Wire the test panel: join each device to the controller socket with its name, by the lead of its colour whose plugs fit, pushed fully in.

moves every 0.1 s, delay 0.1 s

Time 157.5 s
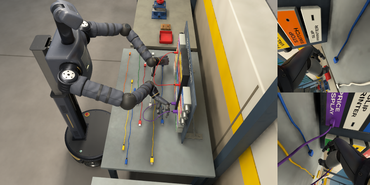C552 R542799439495557418600500494016t515525624i516569626m507544574r490541565l479539559e487730418 L552799573502558582400500503016t515475624i515431625m507457574r490460566l479461560e476731584

R500509500 L500509500500502499500
R500516500500499500500 L500516500500503500500
R500521500500498500500 L500520500501504500500
R499521499 L500520499
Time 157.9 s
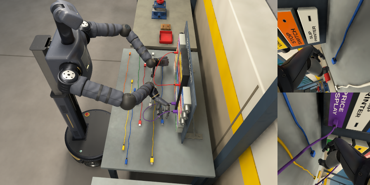C552 R543802439495557418600500494016t515525624i516569626m507544574r490541565l479539559e486732419 L552802573504558582400500505016t515475624i515431625m507457574r490460566l479461560e475733583

R500517500 L500516500500502499500
R500512500 L499512500
R500508500 L499508500
L500504499
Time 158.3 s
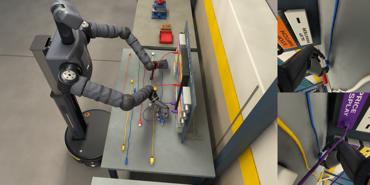C552 R543810438496557418600500495016t515525624i516569626m507544574r490541565l479539559e485737421 L552810573507557582400501509016t515475624i515431625m507457574r490460566l479461560e474737581

R500501500
hold
hold
Rt500504500i500495500 Lt500496500i500504500
Rt500505500 Li500505500
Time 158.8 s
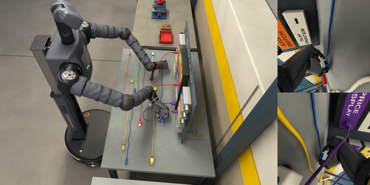C552 R543811438496557418600500495016t515525624i516569626m507544574r490541565l479539559e484737422 L552811572508557582400501509016t515475624i515431625m507457574r490460566l479461560e474738581

Rt500505500i500494500 Lt500496500i500505500
Rt500504500i500494500 Lt500496500i500505500
Rt500504500i500494500 Li500505500
Rt500499500i500498499 Lt500497500i501505500
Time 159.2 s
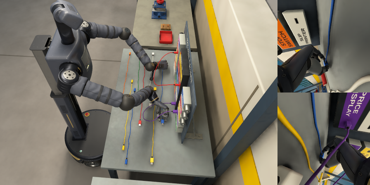C552 R543811438496557418600500495008t515530624i516562626m507544574r490541565l479539559e484737422 L552811572508557582400501509009t515471624i515437626m507457574r490460566l479461560e474738581

Rt500506498i501493497m500500499 Lt500499500i500503499
Rt501512496i502488495m500500497r500500497l500500497 Lt500492498i501508497m500500499r500500498l500499498
Rt501517495i502486495 Lt501486496i502513495m500500497r500500497l501500497
Rm500500497r500500497 Lt501484495i502514495l501500497
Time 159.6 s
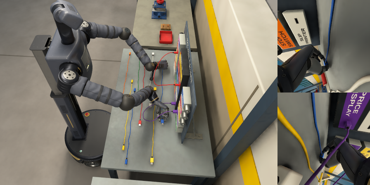C552 R543811438496557418600500495006t515530624i516560625m507544573r490541565l479539559e484737422 L552811572508557582400501509007t515470624i516440625m507457574r490460566l479461559e474738581

Rm500500497r500500497l501500498 Lt502484495i503514495m500500497r500500497l501499497
Rt502515495m500500497l501501498e496507497 Lm500500497r500500497l501500497
Rm500500497r500500497l500501498e491517494 Lm500500497r500500497l500500498
Rm500500497l500500498e487523493 L500500500m500500497r500499497l500500498
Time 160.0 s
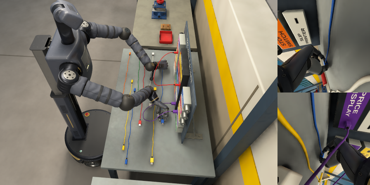C552 R543811439496557418600500495006t515531624i516560625m507544569r490541561l479540555e484738421 L552811572508557582400501509005t515469624i517440625m507457570r490460562l479460555e474738581

Rm500500497r499501497l500500498e486524494
Re485524496 Li501515495m500500497r500499497l500499498
Rt502514496m500500497l500501498e485523498
Re484523500 Lm500500497r500499498l500499498
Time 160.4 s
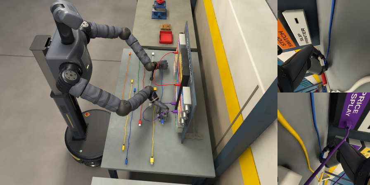C552 R543811438496558418600500495005t515531624i516560625m507544565r490541558l479540553e478748419 L552811572508557582400501509005t515469624i517440625m507456566r490459558l479460553e474738581

Rm500501498r500501499e484523502
Re483522504
Re483521506 Lm500499499r500499499l500499500
Re482521508
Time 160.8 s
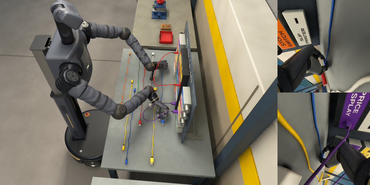C552 R543811438496558418600500495006t515531624i516560625m507545563r490542557l478541551e471758419 L552811572508557582400501509005t515469624i516440625m507456563r490458557l478459551e474738581

Re482520510
R499498500e487514508 L500498499
R500496502 L500495499
R500491503 L498490496500501500500
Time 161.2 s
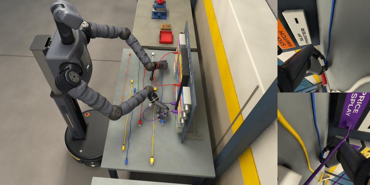C552 R542811438496557418600500495006t515531624i516560625m507545563r490542557l478541551e464766423 L552811572508557582400501509006t515469624i516440625m507455563r490458556l478458551e474737581

R500486504500499500500 L495487491500502500500e502490505
R500482504500496500500 L490486483500504500500
R499480504500494500500 L484487475500508500500
R498480505500491500500 L476492467500511501500
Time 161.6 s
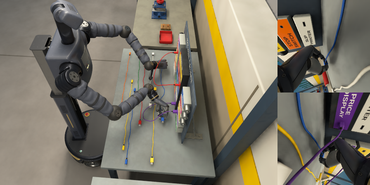C552 R543805440498557418600500498006t515531624i516560625m507545563r490542557l478541551e465765422 L550806568510557581401501512006t515469624i516440625m507455563r490458556l478458551e475734583

R498480506500487500500 L471497460500514500500
R498481506500485500500 L470500455501516500500e500501499
R498481504500484500500 L472500452501517500500e503501494
R498480503500483500500 L478498448500518500500e505501490
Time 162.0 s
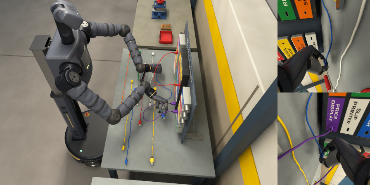C552 R542797442512557419599500515006t515531624i516560625m507545563r490542557l478541551e464764414 L539804552526557578405501532006t515469624i516440625m507455563r490458556l478458551e474734585

R498480503500483500500 L482497447500518500500e507502486
R498477503500484500500 L486496446500518500500e508502483
R499475501500484500500 L488495446500518501500e509501481
R500471499500484500500 L489495446500518501500e510499478
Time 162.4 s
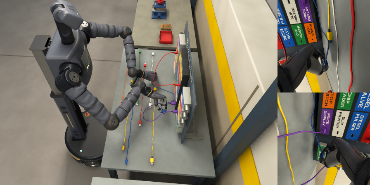C552 R542788444532557425592500539006t515531624i516560625m507545563r490542557l478541551e462761403 L532803529546557568417501556006t515469624i516440625m507455563r490458556l478458551e477735579

R501469498500483500500 L489495446500519500500e509499478
R502466497500483500500 L490494446499519500500e508499478
R502465495500484500500 L491494447499518500500t503485495i502514495r499499500e508498478
R503465494500484500500 L495490450500518500500e509494478
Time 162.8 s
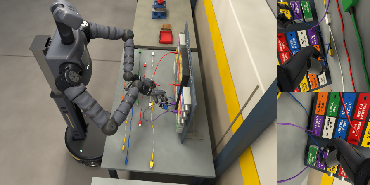C552 R543775444550557435580500561006t515531624i516560625m507545563r490542557l478541551e461754392 L528800505563557553435500576006t515469624i516440625m507455563r490458556l478458551e481734570

R504464494500484500500 L501485453500517500500e509490481
R505464493500483500500 L509478457500516500500e510483484
R505464492500483500500 L516472462500515500500e510477486
R505465492501484500500 L522467465499514500500e510472488
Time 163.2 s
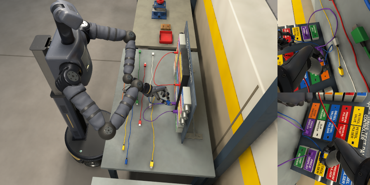C552 R546760442564557448563500578006t515531624i516560625m507545563r490542557l478541551e460744380 L529794484574557536456500590006t516468624i516440625m507455563r489457556l478458551e485730561

R505467493501484501500 L525465467499513501500e509471488
R505470492500483501500 L527464468500513501500
R505471492500483500500 L527463468500513500500
R505473492500483500500 L526464473499514500500
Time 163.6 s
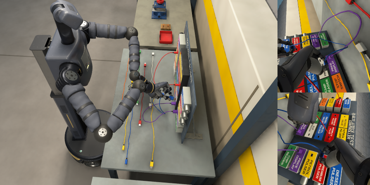C552 R548745439574557466542500591006t515531624i516560625m507545563r490542557l478541551e457732371 L540780469579557521474500597006t516468624i516440625m507455563r489457556l478458551e489718555

R505474492500484500500 L523467480499515500500
R505476494500485500500 L519472492500514500500
R504479496500486501500 L514479503500513500500
R503484496500489501500 L509487510499510500500
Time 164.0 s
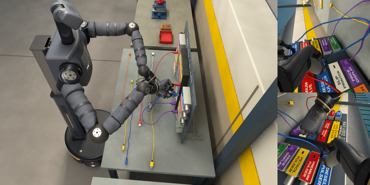C552 R551734437581557484519500598006t515531624i516560625m507545563r490542557l478541551e455723366 L550766459582557504495500600006t516468624i516440625m507455563r489457556l478458551e490707553

R502489498501493500500 L505493512499507500500t500485496i503516495
R501494499501496500500 L501497509500505500500
L501499505
L500500502t501484495i502517494
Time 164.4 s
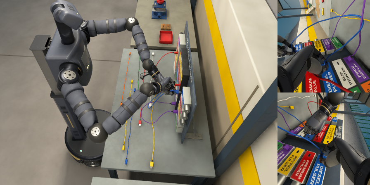C552 R552729436582557494508500600006t515531624i516560625m507545563r490542557l478541551e455720365 L553762463582557494507500600006t515469624i516440626m507455563r489457556l478458551e489702558

hold
R500500500 L500500501
hold
hold
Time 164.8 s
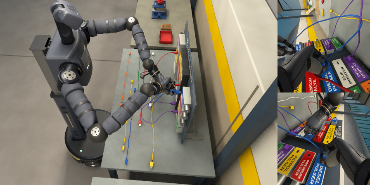C552 R552729436582557494507499600006t515531624i516560625m507545563r490542557l478541551e455720365 L553762463582557494507500600006t515469624i516440626m507456563r489457556l478458551e489702558

hold
hold
R500500500499500500500
R502500501497500500500 L502499499
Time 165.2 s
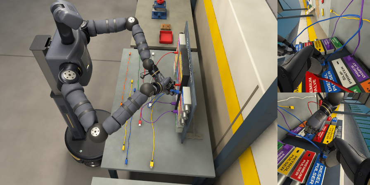C552 R552729436582557494507500600006t515531624i516560625m507545563r490542557l478541551e455720365 L553762463582557494507500600006t515469624i516440626m507456563r489457556l478458551e489702559

R505500501495501500500 L504499499
R505499502496501500500t501515495r500501499l500501499 L505499498
R504500503 L504499498
R503499499 L503499501
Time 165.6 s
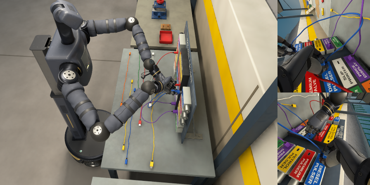C552 R553729436582557490508505600006t515531624i516560625m507545563r490543556l478542551e457720366 L554762463582557494507500600006t515469624i516440626m507456563r489457556l478458551e489701557

R501499495 L502499504
R502500498 L502500500
R503501504 L502501496
R503501501 L502502499
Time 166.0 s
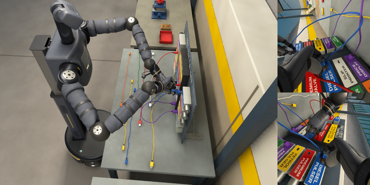C552 R554729436582557490508505600006t515532624i516560625m507545563r490543556l478542550e457720367 L555762463582557494507500600006t515469624i516440626m507456563r489457556l478458551e489701557

R501500496 L502501504
R501500498 L502500502
R503500502 L502500498
R504501502 L504500498
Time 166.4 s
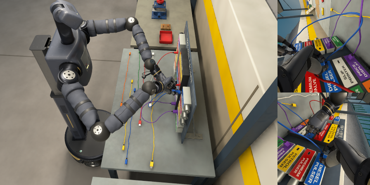C552 R554729436582557490508505600006t515532624i516560625m507545563r490543556l478542550e457720367 L555762463582557494507500600006t515469624i516440626m507456563r489457556l478458551e489701557

R505501499 L505501500
R507501498 L506501501
R508501498 L507501501
L507501501
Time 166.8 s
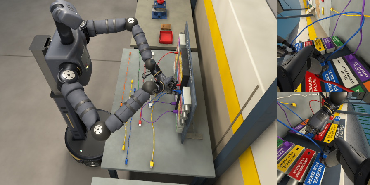C552 R555729436582557491508505600006t516532624i516560625m507545563r490543556l478542550e458720368 L556762463582557494507500600006t515469624i516440626m507456563r489457556l478458551e489702556

hold
hold
hold
hold
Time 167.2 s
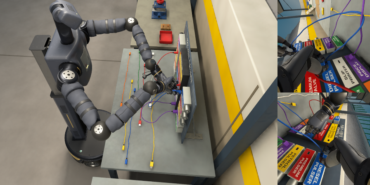C552 R556729436582557491508505600006t516532624i516560625m507545563r490543556l478542550e459720368 L556762463582557494507500600006t515469624i516440626m507456563r489457556l478458551e489702556

R506502497 L508502503500500499500
R508502495500498500500t500523492i504477491m500500501r500500501l500500501 L510503504500501497500t503475491i505525489m500500501
R510503494499494501500t502532485i507468484 L512504505500505495500t504465484i507534482
R513503493499492501500t502533485 L514504506501508494500t504464483i507535481
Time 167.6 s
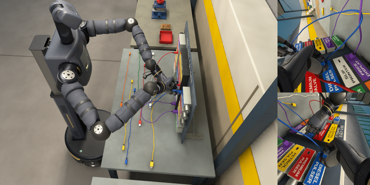C552 R556729435582557493505505600005t516533623i516560625m507545563r490543556l478542551e459720368 L557762463584554492510500600005t515468624i516441626m507456563r489457556l478458551e489703557

R515502495499497504500i507467483r500500499 L516502505501503497500m500499500
R516501497498504506500m500500499 L517502502502496500500
R517504498498508502500e509495506 L518504500501492497500i507536481e501505491
R517507498499508495500e500499500 L518506500501492491500
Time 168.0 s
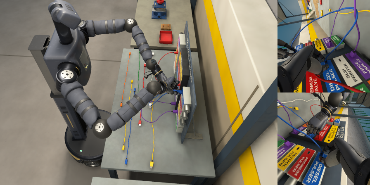C552 R557728435578562493503507600004t518533623i516560625m507545563r490543556l478542551e461719370 L558761463586550490513498599005t517467624i516440626m507455563r489457556l478458551e489705558

R516508496499502491500 L518508503500497489500
R515509493499496491500 L517508505500503491500
R514506494499496498500 L516505506500503498500
R515504495500499505500 L517503505501501505500
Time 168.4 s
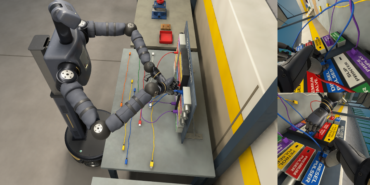C552 R558729435585553493503507600004t518534623i516561625m507545563r490543556l478542551e459720368 L559762463592539490512497599004t517466624i516440626m507455563r489457556l478458551e488714559

L518503504501499505500
hold
hold
R507502498t500524490i505473488
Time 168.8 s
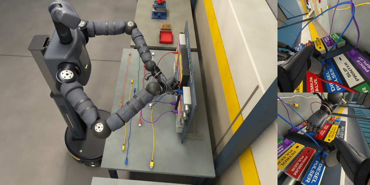C552 R558729435582557494502507600004t519534623i516561625m507545563r490543556l478542551e461719369 L559762463589543489514497599004t517466624i515439626m507455563r489457556l478458551e489711559

R501499499t500508497i502490497
R500499500t500499500i500501500
R499500500t500498500i499502500
R496500501t500498500i499503500
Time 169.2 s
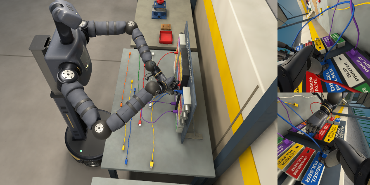C552 R557728435582557493503508600007t519531624i516562626m507545563r490543556l478542551e460719368 L559762463589543489514498599004t517466624i515439626m507455563r489457556l478458550e489710559

R493502501500500501500t500497500i500503500
R492504501t498495501i500505500m500499505r500500503l501498503
R493505501502501501500t497495501m500499504r500499504l500499503
R498505500504502500500m499500506r500498507l500499504
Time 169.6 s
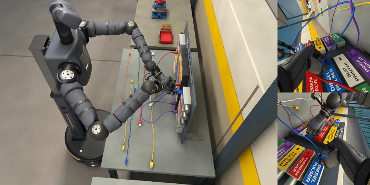C552 R552727436582557493503507600013t518527624i515567626m507544565r490543558l478541553e457718367 L559762463589543489514498599004t517466624i515439626m507455563r489457556l478458550e489711559

R502505500505503500500m499500506r500499504l500500503
R505505500504502500500t499499500m500500503r500501503l500500503
R505505500503501500500m500500502r500500502
Rm500500502
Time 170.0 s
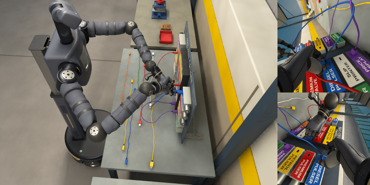C552 R551728436582557494506501600016t516525624i515569626m506544571r490542563l478541557e455719365 L559762463589543489514498599004t517466624i515439626m507455563r489457556l478458551e489711559

R505503500501501501500r500499502l501500501
Rm500500502r500499502l501498502
R505503500m500500502l501499501
Rl500499501
hold
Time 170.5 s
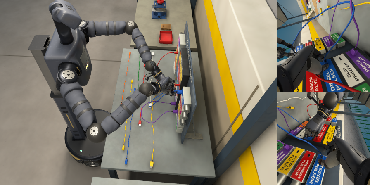C552 R551728436582557494507500600016t516525624i515569626m506544574r490540566l478539559e455720365 L559762463589543489514498599004t517466624i515439626m507455563r489457556l478458551e489711559

R506504499
R508505499
R509505500
R508505500
hold
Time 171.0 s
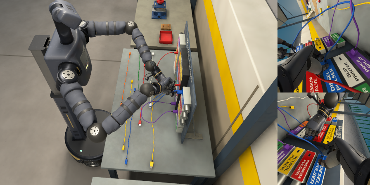C552 R552729436582557494508500600016t516525624i515569626m506544574r490540566l478539559e455720365 L559762463589543489514498599004t517466624i515439626m507455563r489457556l478458551e489711559

hold
hold
Re499494498
Re498483495
Re497478494
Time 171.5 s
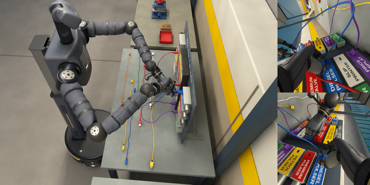C552 R552729436582557494507500600016t516525624i515569626m506544574r490540566l478539559e455719365 L559762463589543489514498599004t517466624i515439626m507455563r489457556l478458551e489711559

Re497478495
Re499478497
Re498478497
Re499479498
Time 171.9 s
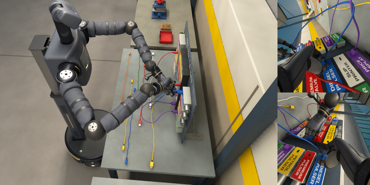C552 R552729436582557494507500600016t515525624i515569626m506544574r490540566l478539559e454710363 L559762463589543489514497599004t517466624i515440626m507455563r489457556l478458551e489711559

Re499478499 Le500499498
Re500479501
Re498479500
Re500479502
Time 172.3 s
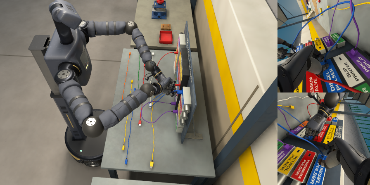C552 R552729435582557494508500600016t515525624i515569626m506544574r490540566l478539559e454701363 L559762463589543489514498599004t517466624i515439626m507455563r489457556l478458551e489711559

Re499478502
Re499478503
Re499477504
R505503500e500478505
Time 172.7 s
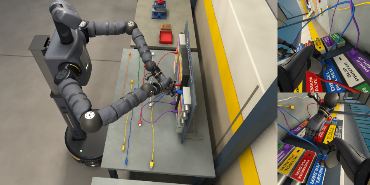C552 R552729436582557494508500600016t515525624i515569626m506544574r490540566l478539559e453692364 L559762463589543489514497599004t517466624i515439626m507455563r489457556l478458551e489711559

Re500478506
hold
hold
hold
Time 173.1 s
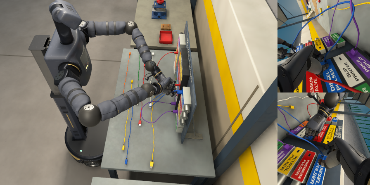C552 R552729436582557494508500600016t515525624i515569626m506544574r490540566l478539559e453683366 L559762463589543489514498599004t517466624i515439626m507455563r489457556l478458551e489711559

hold
Rt500504499i500495499 L508501502t502469486i507534483
R504503500t501515496i502484496m500500498r500500498l501500498 L499499500t500483494i504519492m499500502r500500503l501502504
R498502500t500506499i501494499m499500500r499500500l501500500 L494499500t498500499i500501498m499501506r501504506l501502506
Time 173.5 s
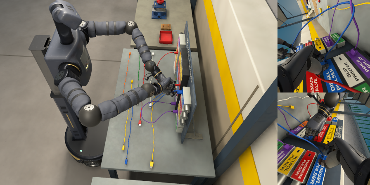C552 R552730435582557494508500600013t516527624i515566625m506544574r490540566l478539559e453684366 L559762463590543490513497599004t517467624i516439626m507455563r489457556l478458551e489710559

R489500501t501515496i502486496m500500498r500500498l500501498 L488499500t498506500i499494499m500501506r501503509
R479497502t499492502i498509502m500500501r500500501l500500501e488505491 L479499499t498507501i498494500l500501504
R475495502 L474498499t499506501i499495500m500500502l500501503
R479496502t499489503 L477499498t500503501i500498500m500500502
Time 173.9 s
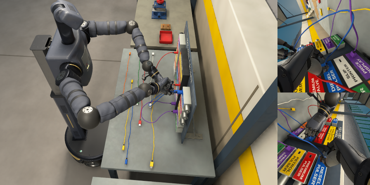C552 R547730436582557494507500600003t516533623i516560624m506544573r490540565l479539559e450684364 L553762463590543490512497599013t515473624i515433625m507456569r490460565l479461557e488710561

R485497501t500496501 L484501497t501500500i500501500m500500502l500500502
R493498501i500501500 L493502498t500499500i500501500m500500502
R498499501 L498501499m500500502
hold
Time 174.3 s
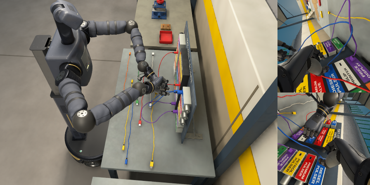C552 R542728436582557494508500600013t515526624i515567625m506544574r490540566l479539559e446686361 L547762462590544491512497599014t515474625i515433625m507456572r490460566l479461559e488711563

Lm500500502
hold
hold
R499499500
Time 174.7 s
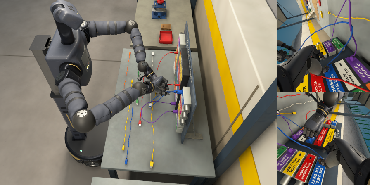C552 R542728436582557494508500600013t515526624i515567625m506544574r490540566l479539559e446686361 L547762462589544490512497599014t515473625i515433625m507456574r490460566l479461559e488711563

R497498500
R496497500
R497498500
R498499501
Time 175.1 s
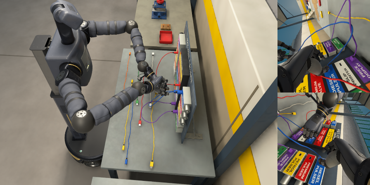C552 R541728436582557494508500600013t515526624i515567625m506544574r490540566l479539559e445686360 L547762462589544490512497599014t515473625i515433625m507456574r490460566l479461559e488711563

hold
hold
R500500500
hold
